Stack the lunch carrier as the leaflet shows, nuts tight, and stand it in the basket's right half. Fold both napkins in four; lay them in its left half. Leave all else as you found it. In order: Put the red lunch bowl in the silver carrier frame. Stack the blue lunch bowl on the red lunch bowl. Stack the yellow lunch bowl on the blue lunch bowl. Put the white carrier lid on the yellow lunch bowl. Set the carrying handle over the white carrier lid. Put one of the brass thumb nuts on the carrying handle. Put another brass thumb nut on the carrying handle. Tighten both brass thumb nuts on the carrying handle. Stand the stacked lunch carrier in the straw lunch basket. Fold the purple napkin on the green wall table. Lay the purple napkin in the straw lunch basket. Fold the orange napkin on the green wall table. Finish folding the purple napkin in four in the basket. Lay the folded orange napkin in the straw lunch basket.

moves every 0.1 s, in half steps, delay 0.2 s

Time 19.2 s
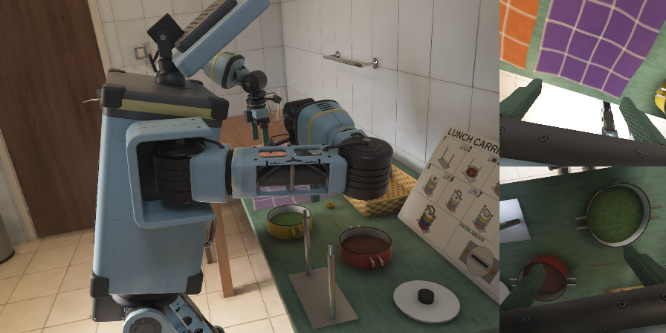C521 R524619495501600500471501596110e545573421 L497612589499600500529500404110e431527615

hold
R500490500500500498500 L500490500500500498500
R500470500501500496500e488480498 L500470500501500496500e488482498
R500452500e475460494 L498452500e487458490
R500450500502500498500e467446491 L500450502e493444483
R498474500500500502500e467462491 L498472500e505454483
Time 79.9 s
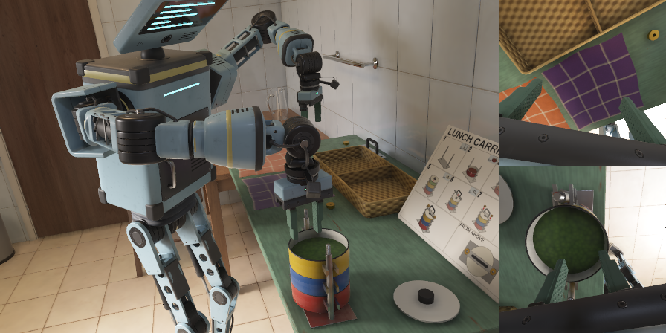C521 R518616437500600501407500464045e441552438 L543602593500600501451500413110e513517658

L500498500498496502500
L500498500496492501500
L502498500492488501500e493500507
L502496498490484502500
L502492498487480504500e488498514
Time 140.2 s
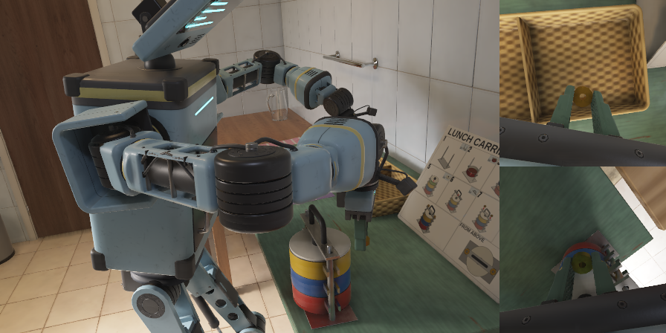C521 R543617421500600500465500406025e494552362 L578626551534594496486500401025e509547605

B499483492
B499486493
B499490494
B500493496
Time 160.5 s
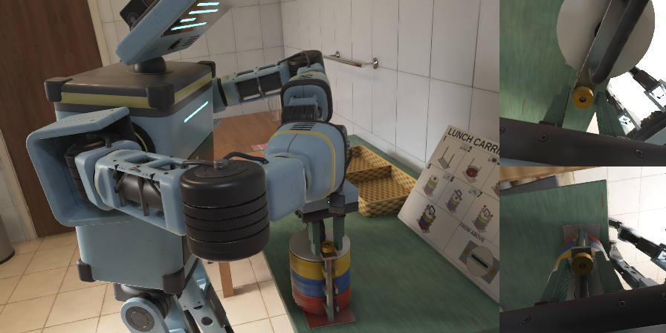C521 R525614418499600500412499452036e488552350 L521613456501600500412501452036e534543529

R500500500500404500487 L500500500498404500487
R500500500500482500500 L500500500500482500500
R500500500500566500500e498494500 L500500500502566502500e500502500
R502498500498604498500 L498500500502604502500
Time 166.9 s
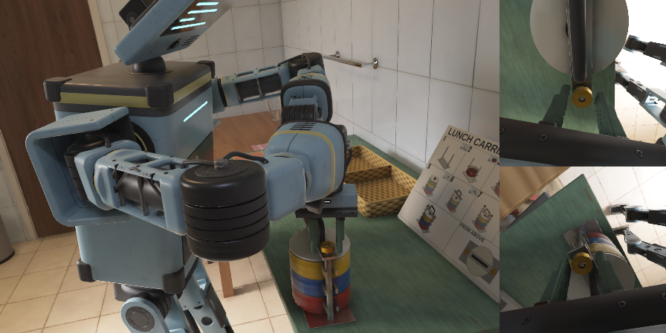C521 R525614418499600500400499492036e488551351 L521613455500600500400500492036e535544529

R500500498502390500500 L500500500498390500500
R500500500502388500500e500500500 L500500500498390500500
R500500500502404500487 L500500500498404500487
R500500500500482500500 L500498500500482500500
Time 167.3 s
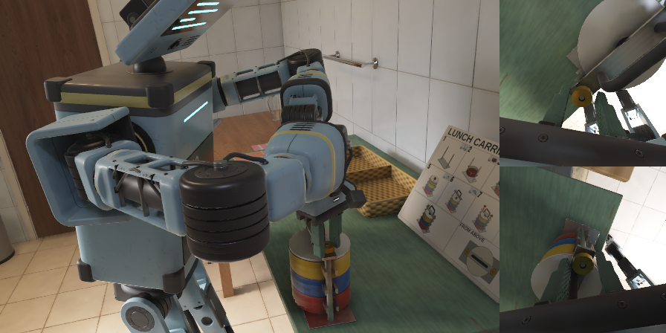C521 R525614417499600500439499421036e488551351 L520613455500600500439500421036e534542529

R500500500498566500500 L500500500500566500500e500502500
R500500502498604500500 L500500500502604500500
R500500500498612500500e500494500 L500500500502612500500
R500500500498610500496 L500500500502610502496
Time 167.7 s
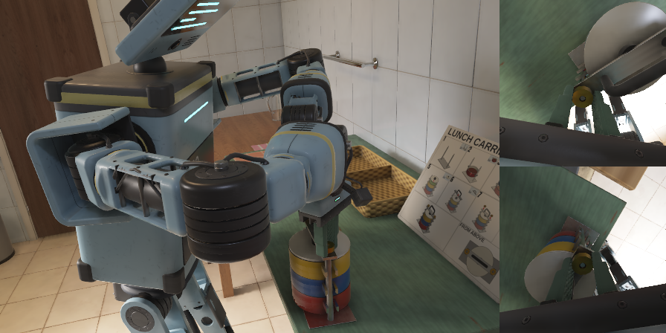C521 R525614417499600500420499439027e488552350 L521613456500600500421501439027e534542529

R500500500498610500500 L500500500502610500500e500506500
R500500500498610500500 L500500500502610500500
R500500500498612500500 L500500500502612500500
R498500500498612500500e502494500 L500498500502610500500e500504500
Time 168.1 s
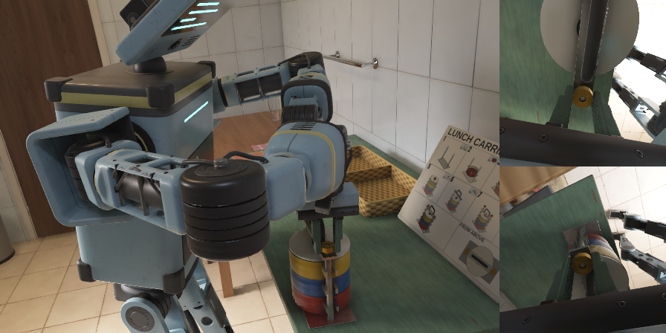C521 R525614417499600500402499518027e488551350 L520613456500600500402500518026e535544530

R498500500498596500510 L500498500502596500510
R498500500500518500500 L500498500500518500500
R498500502500434500500 L502498500500434500500
R500500500500396500500e502500502 L500502500500398500500e498490498
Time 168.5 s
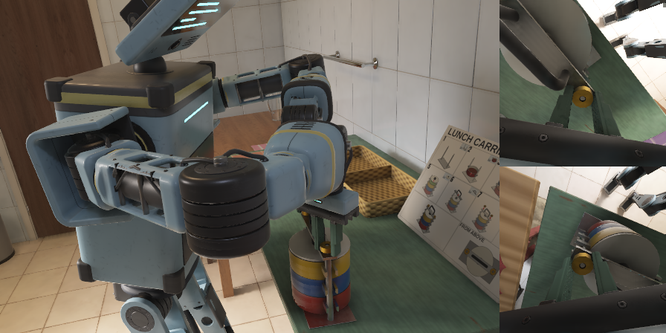C521 R525614417499600500426499567037e488551350 L521613456500600500425500566036e535545530

R500500500502388500500 L500502500498390500500
R500498500502390500500 L500500500498390498500
R500500500502390500500e502500500 L500500500498388500500e498490498
R500500500502390500500 L500500500498388500500
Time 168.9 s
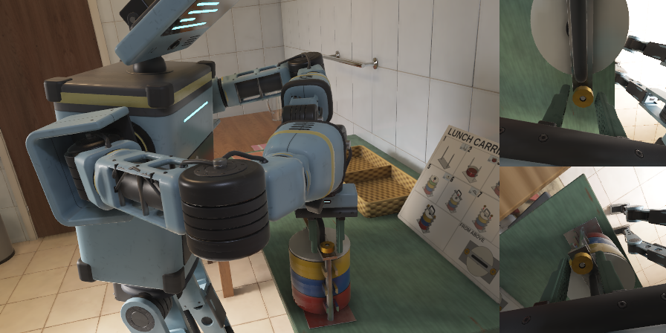C521 R525614417499600500400499492037e488551350 L521613456500600500400500492036e535544530

R500500500502390500500 L500500500498390500500
R500500500500388500500e502498502 L500500500498390500500e498490498
R500500500500404500486 L500500500498404500486
R500500500500482500500 L500500500500482500500
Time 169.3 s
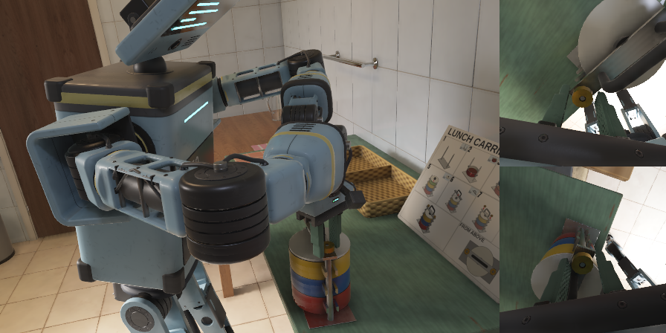C521 R525614417499600500439499421037e488551350 L521613456500600500439500421036e534542529

R500500500500566500500 L500500500502566500500
R502500500498604500500e500496500 L500500498502604500500e502506500
R500500500498610500500 L500500498502610500500
R500500500498610500500 L500500498502610500500
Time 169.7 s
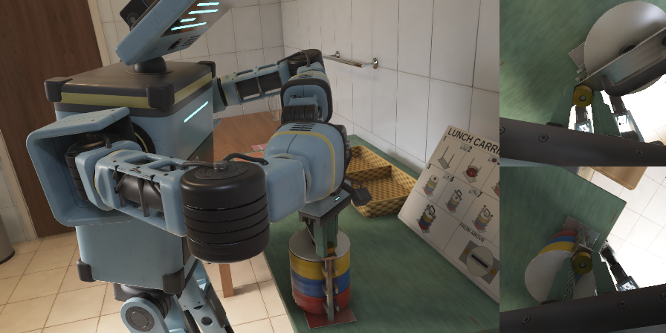C521 R525614418499600500420499439026e488551350 L520613456500600500421500439025e534543529

R500500500498610500500e500496500 L500500498502612500500e500506502
R500500500498610500500 L500500498502612500500
R498500500498612500500 L500500498502612500500
R498500500498612500500e500496500 L500500498502610500500e502506500
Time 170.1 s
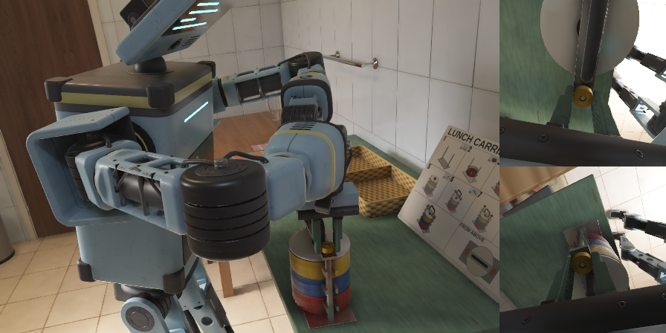C521 R525614418499600500402499518026e488551351 L520613456500600500402500518025e535544530

R498500500498594500510 L500500498502594500510
R498500500500518500500 L500498498500518500500
R498500500502436500500 L500500500498436500500e500494500
R500500500502396500500 L500500502498396500500
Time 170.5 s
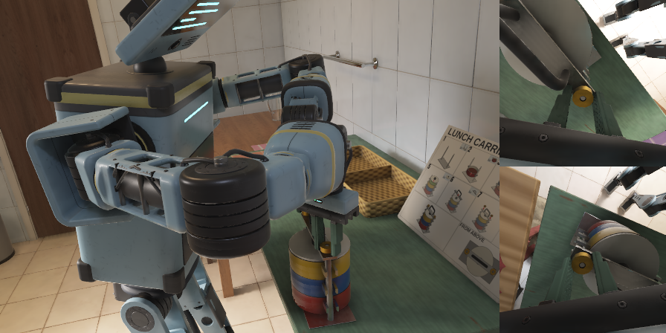C521 R525614418500600500426500567036e488551350 L520613455500600500425500566035e535546529

R500500500500390500500e502498502 L500500500498390500500
R500498500500390500500 L502500500498390500500
R500498500502390500500 L500500500498390500500e496490497
R500502500502390502500 L500500500498390500500
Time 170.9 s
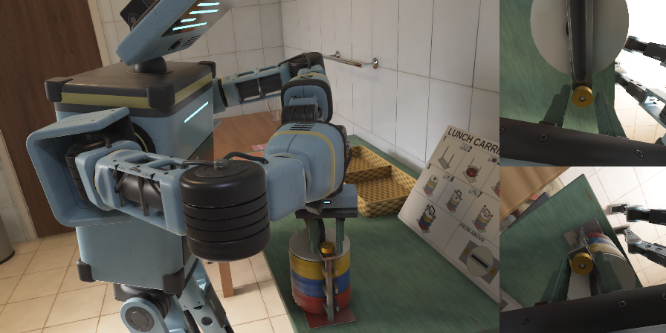C521 R525613418500600500400500492036e488551350 L521613456500600500400500492035e535544530

R500500500502390500500e500498500 L500498500498390500500
R500502500502390500500 L500502500498390500500
R500500500502396500500 L500500500498396500500e498488498
R500500500500436500500 L500500500500436500500
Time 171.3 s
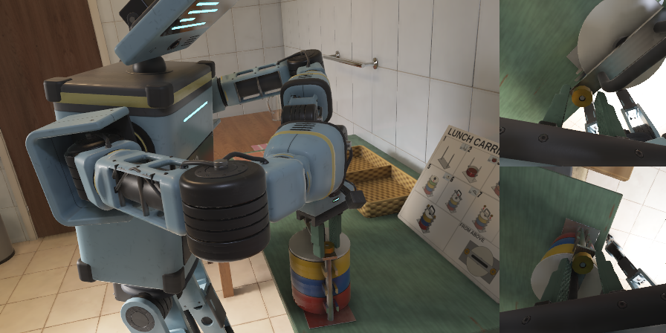C521 R525614418499600500439499421036e488551351 L521613456500600500439500421035e534542529

R500500500500476498500 L500500500500478500500
R500500500
L500500500500500500500
hold
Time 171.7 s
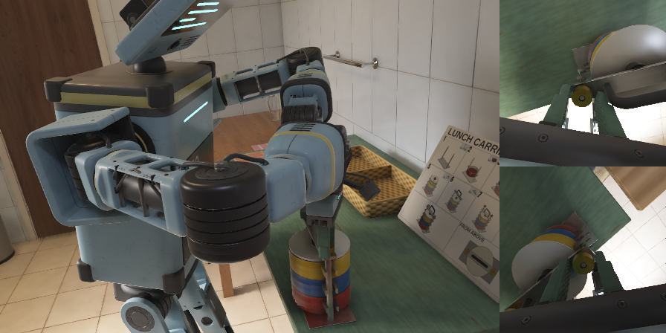C521 R525614418500600500464500407036e488552350 L521613456500600500464500407035e534541529

R500500500500508500487 L500500500500508500487
R500500500500548500500 L500500500500546500500
R500500500498588500500e502494502 L500500500502588500500
R500500500498606500500 L500500498502608502500
R500500500498610500500 L500500500502610502500e502506500
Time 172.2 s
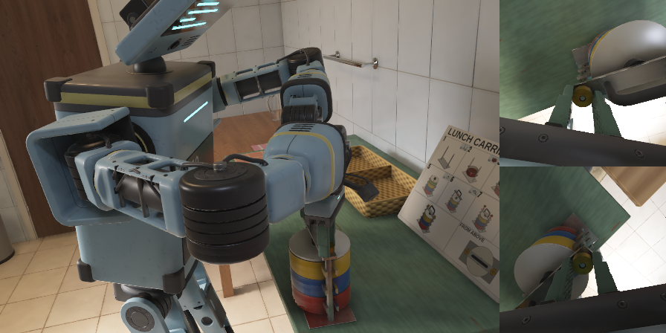C521 R525614417499600500442500418027e488551350 L521613456500600500443501418027e534542529

R500500500498612500500 L500500500502610500495
R500500500498612500500e500494502 L500498500502612500500
R500500500498610500500 L500498500502612500500
R498498500498610500500 L500498500502610500500
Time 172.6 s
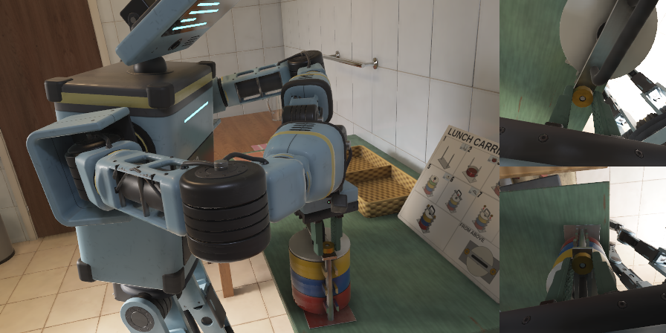C521 R525614417500600500401500488027e488551351 L520613456500600500401500487027e535544530

R498498500500612500500 L500498500502610500500e502504500
R498498500500596500510e500494500 L500498500500596500510
R498498500500518500509 L500498500500518500509
R500498502500434500500 L500500500500434500500
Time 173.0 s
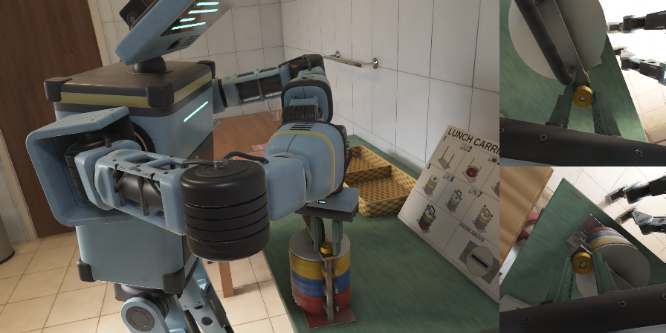C521 R525614417499600500423500564027e488551350 L520613456500600500423500564027e535545530

R500502500502396502500 L500502500498398500500e499492496
R500502500502390502500e500500500 L500502500498390500500
R500500500502390500500 L500500500498390500500
R500500500502390498500 L500500500498390500500
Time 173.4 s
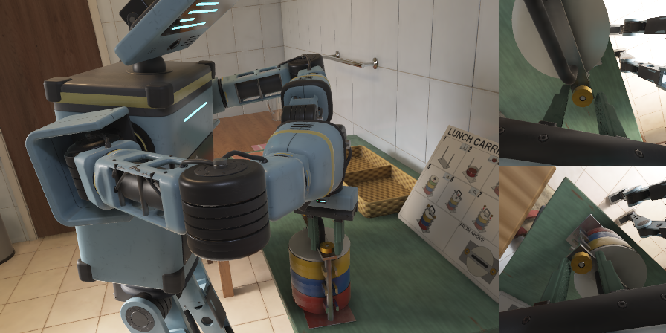C521 R525614418499600500403499523036e488551351 L521613456500600500403500523036e535544530

R500502500502390500500e500500498 L500500500498390500500e500492498
R500500500502388500500 L500500500498388500500
R502498500502390500500 L500500500498390500500
R500498498500404500487e500498500 L500500500500404500487e498490498
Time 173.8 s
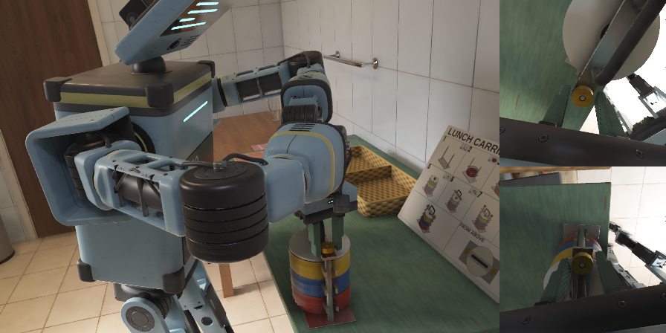C521 R525614418499600500418499443036e488551350 L521613456500600500418500443036e534543529

R500500500500482500500 L500500500500482500500
R500500500500566500500 L500498500500566500500
R500500502498604498500 L498498500502604500500e502506502
R500500502498612500500 L498498500502610500500
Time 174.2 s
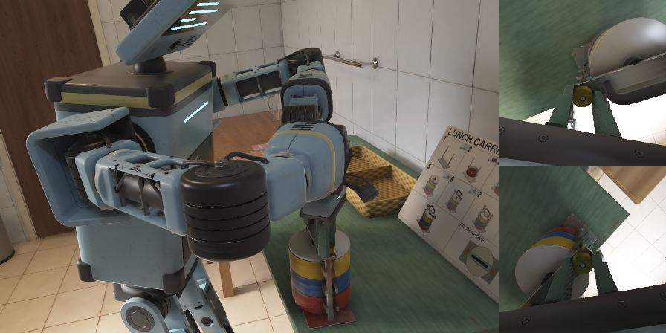C521 R525614417499600500443499418027e488552350 L521613456500600500443501418027e534543529

R500500502498612500496e500494502 L500498500502610500495
R500500500498612500500 L500498500502612502500
R500500500498610500500 L500498500502610500500e500504500
R500500500498610500500 L500498500502610500500
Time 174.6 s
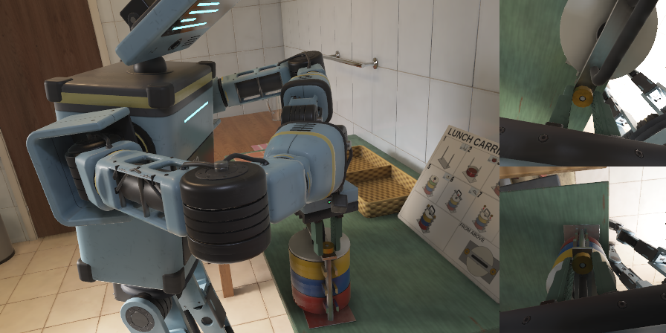C521 R525614417499600500401499487026e488551351 L521613456500600500401500487026e535544530

R500500500498610500500e500494500 L500498500502610500500
R500500502498596500510 L500498500502596500510
R500500502500518500500 L500498500500518500500
R500500500502434500500 L500500500500434500500e500490498
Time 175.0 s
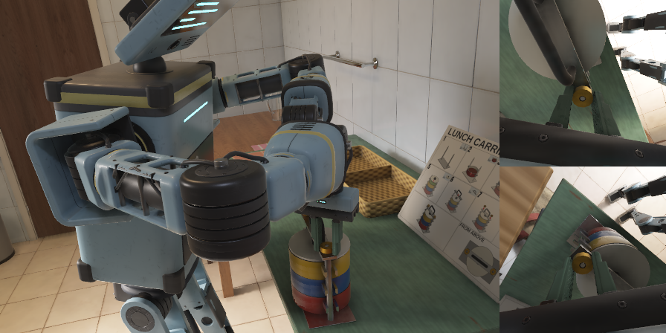C521 R525614417499600500423499564026e488550351 L520613456500600500423500564026e535546530

R500500498502396500500 L500502500498396500500
R498500498502390500500e500498500 L500500498498390500500
R500498500502390500500 L500498500498390500500
R500500500502390500500 L500500502500390500500
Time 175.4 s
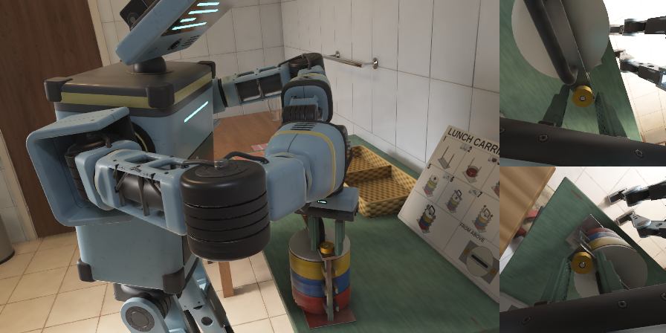C521 R525614417499600500403499523036e488551350 L520613455500600500403500523036e535544530

R500502500502390500500e500500500 L500502502500390500500e498490498
R500500500502390498500 L500500500498390500500
R500498500502388498500 L500498500498390500500
R500500500500404500487 L500500500498404500486e498490498
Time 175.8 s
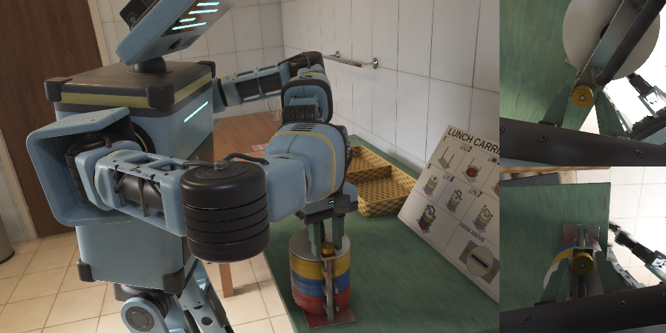C521 R525614417499600500418499443036e488551350 L521613456500600501418500443036e534543529

R500500500500484500500 L500500500500482500500
R500500500500566500500e500494502 L500500500502566500500
R500500500498604500500 L500500498502604500500
R500498500498610500500 L500500498500610500500
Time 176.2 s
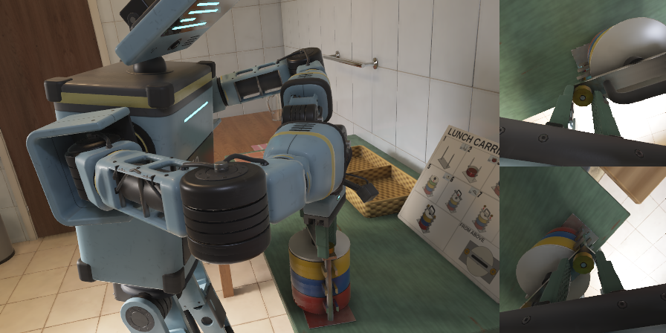C521 R525614418499600500442500418036e488552350 L520613456500600500443500418026e534542529

R500500500498610500500e502498500 L500500498502612500500e502506500
R500500500498610500500 L500500498502610500500
R500500500498610500495 L500500498502610500500
R500500500500610500500e500496500 L500500498502612500500e500504500
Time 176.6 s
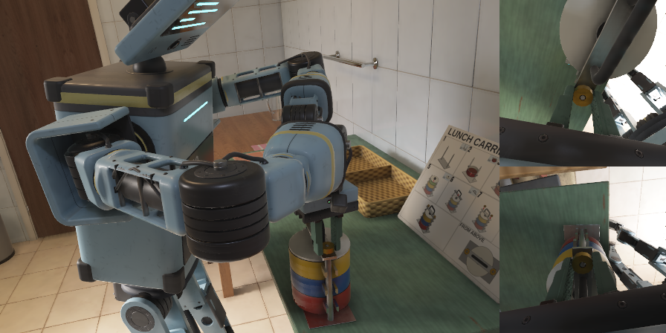C521 R525614417499600500401499487027e488551351 L520613456500600501401500487025e535544530

R500500500498610500500 L500500498502610500500
R498500500498596500510 L500500498500594500510
R498500502500518500509 L500500498500518500500
R500500500502434500500e500498500 L500500500498436500500e498492500
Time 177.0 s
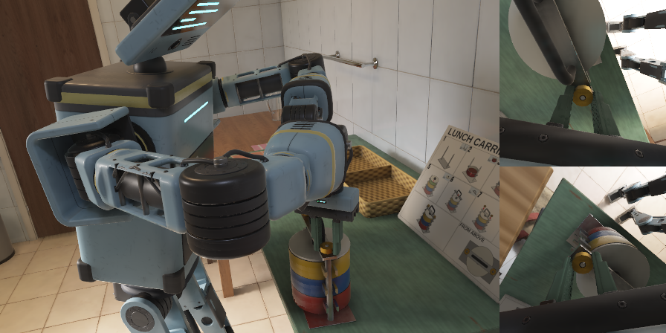C521 R525614417499600500423500564027e488551351 L520613456500600501423500564025e535546530

R500500500502396500500 L500500500498396500500
R500500500502390500500 L500500500498388500500
R500502500502390500500e500500500 L500502500498390500500e498492498
R500500498502390500500 L500500500498390500500
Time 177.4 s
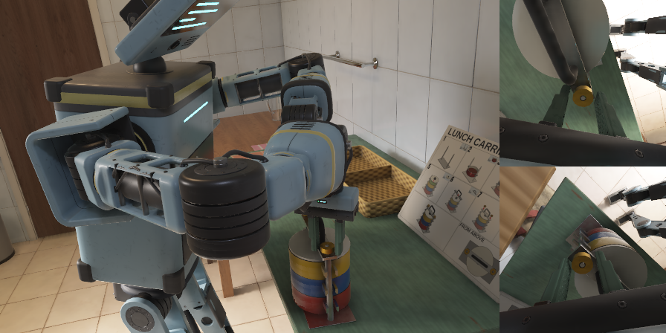C521 R525614418499600500403499524036e488551351 L521613455500600500403500523035e535545530

R500498500502388500500 L500498500498388500500
R500500500502388500500e500500500 L500500500498388500500e498490500
R500500500502390498500 L500500500498390500500
R500500500502398498500 L500500500498398500500
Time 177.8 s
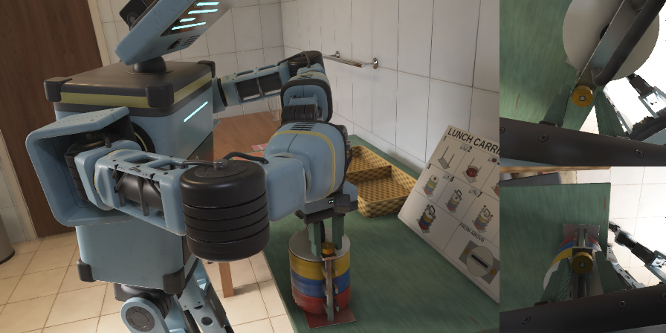C521 R525614418498600500418499443036e488551351 L520613455500600500418500443035e534543529

R500500500500436500500 L500500500500436500500
R500500500500478500500 L500500500500478500500
R500500500
hold
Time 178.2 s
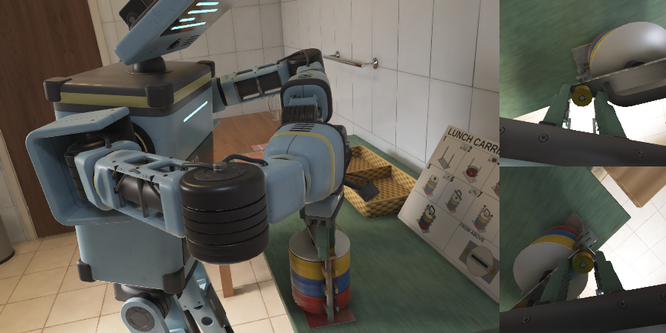C521 R525614418499600500464500407036e488552350 L520613455500600501464501407035e534542529

R500500500500508500487 L500500500500508500487
R500500500498546500500e502492500 L500500500500546500500e500498502
R500500500498588500500 L500498500500588500500
R500500502498606500500 L500498500502608500500
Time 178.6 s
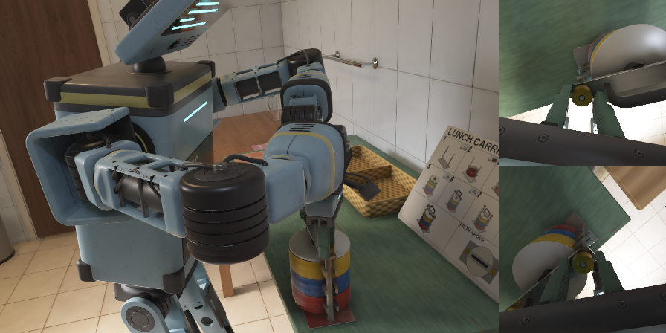C521 R525614417499600500458499409026e488551350 L520613456500600501458501409027e534542529

R500500502498610500500 L500498500502610500495e502506500
R500500502498610500500e500494500 L500498500502610500500
R500500502498612500500 L500498500502612500500
R500500502498612500500 L500498500502612500500
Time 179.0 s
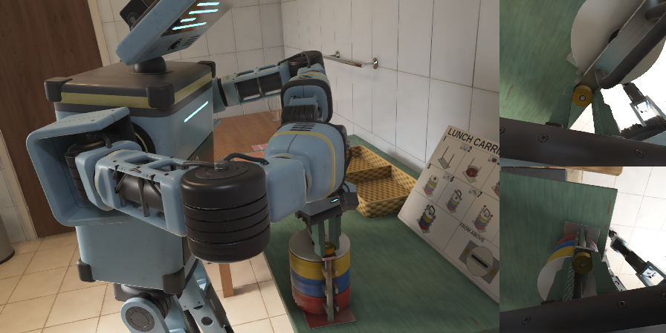C521 R525614417499600500406499467026e488551350 L520613456500600500406500466027e535543530

R500500502498610500500 L500498500502610500500
R500500502500610500500e500494500 L500498500502610500500e500502498
R498500502500596500510 L500498500502596500510
R498500502500518500500 L500498500500518500509
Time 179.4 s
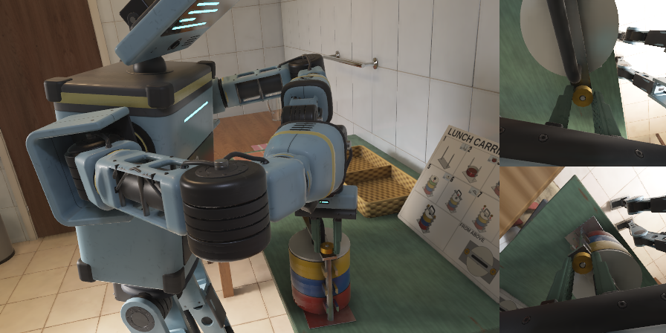C521 R525614417499600500412500548026e488551351 L520613456500600500412500548027e535546530

R500500500500436500500 L500500500500434500500
R500500500502398500500e500500500 L500502500498396500500e498490498
R500500498502390500500 L500502500498390500500
R500498498502390500500 L500500500498390500500
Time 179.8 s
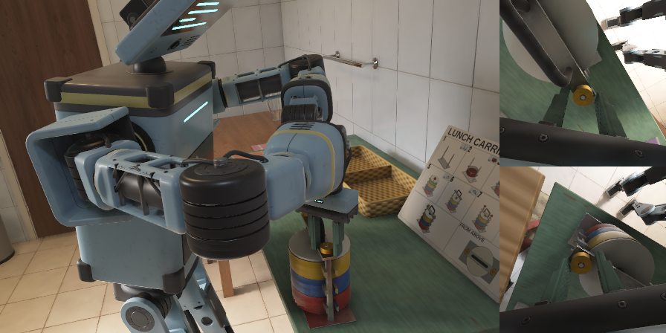C521 R525614418499600500410499543036e488551351 L521613456500600500409500542036e535545530

R500500500502388500500e502500500 L500500500498390500500e498492498
R502500500502390500500 L500500500498390500500
R500500500502388500500 L500500500498388500500
R500500500502390500500e500500500 L500500500498390500500e498490498
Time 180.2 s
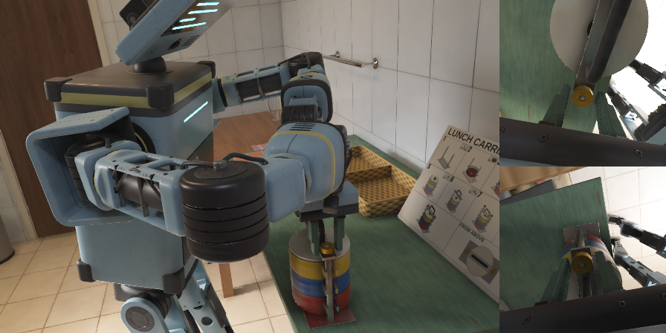C521 R525614417499600500408499462036e488551350 L521613455500600500408500462036e535543529

R500500500500406500487 L500500500500406500487
R500500500500482500500 L500500500500484500500
R500500500500566498500 L500500500500566500500
R500500502498604498500e500496500 L500500500502604502500e500506502
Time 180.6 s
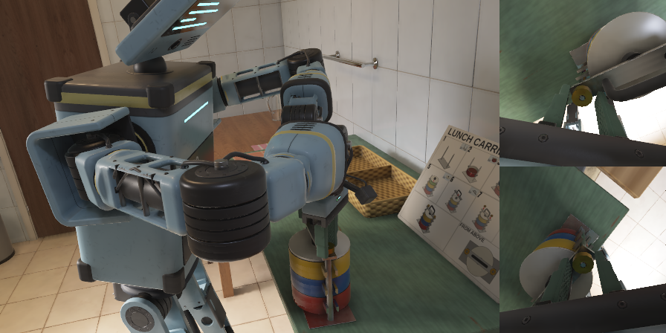C521 R525614417499600499454499411027e488551351 L521613456500600501454501411027e534542529

R500500500498610500500 L500500500502610502500
R500500500498610500500 L500500500502610500495
R500500500498612500500e500496500 L500500500502612500500e502506500
R500500500498612500500 L500500500502612500500
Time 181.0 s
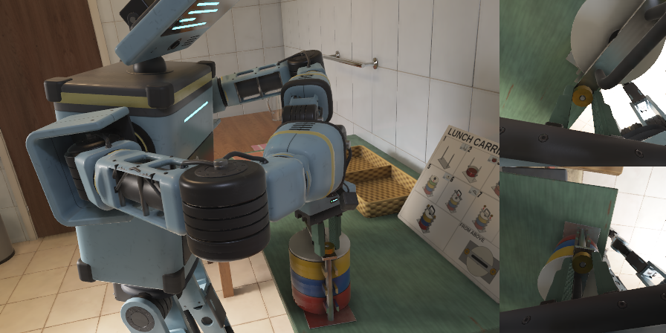C521 R525614417500600500406500466027e488551350 L520613456500600500406500466027e535544529

R498500500500606500500 L500500500502606500500
R500500500500476500500 L500500500500476500500e500496500
hold
hold
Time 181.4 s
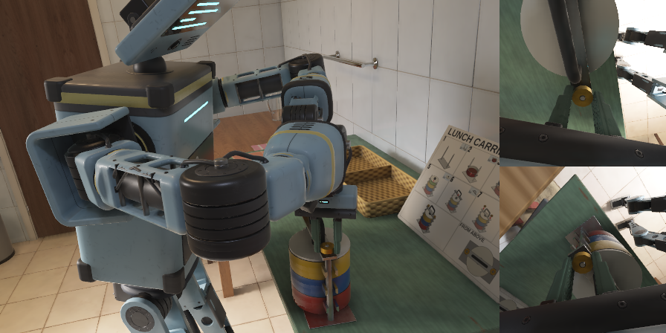C521 R526614417500600500407500537026e488551350 L520613456500600500407499536026e535545530

hold
hold
R500500500500520500490 L500500500500520500490
R500500500500538500490 L500500500500540500500
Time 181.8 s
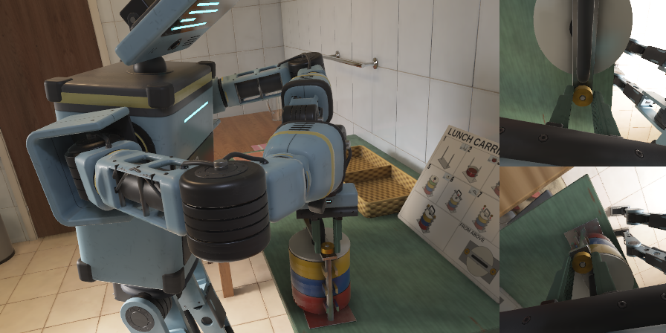C521 R525614417500600500400500508026e488551350 L520613456500600500400500507026e535544529

R500500500500546500490e500494502 L500500500500546500500
R500500500500546500500 L500500500500546500500
R500500500500546500500 L500500500502546500500
R500500500500544500500 L500500500502542500500
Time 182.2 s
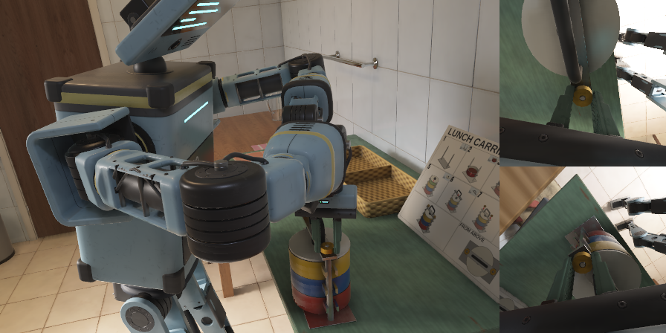C521 R525614417500600500406500535025e488551351 L520613456500600500406500534025e535545530

R500500500500528500500 L500500500500526500500
hold
R500500500 L500500500500504500500
hold
